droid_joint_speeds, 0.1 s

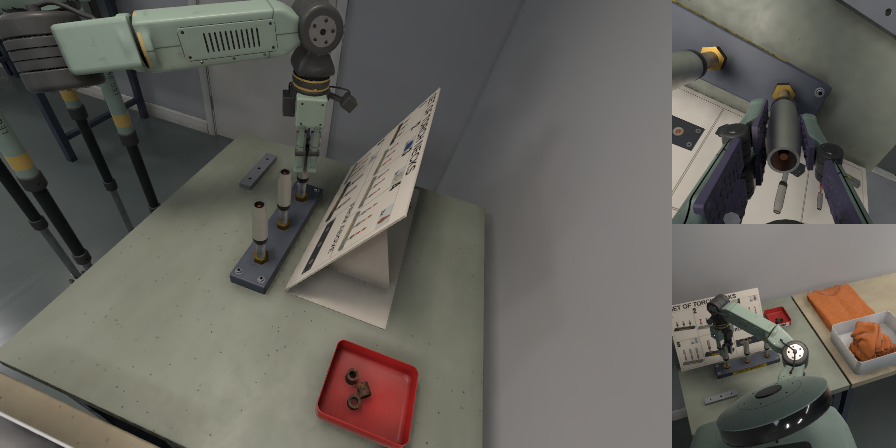R joints 32 111 -86 78 -70 98 11, 788 99 132, 0 0 -100, -62 79 0, 26. Torso joints 616. Base. Camera 1074 -384 526, -26 65 -71, 86 49 14

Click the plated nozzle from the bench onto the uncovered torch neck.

[0.00, 0.00, 0.00, 0.00, 0.00, 0.00, 0.00, 0.65, 0.000, 0.000, 0.000, 0.00]
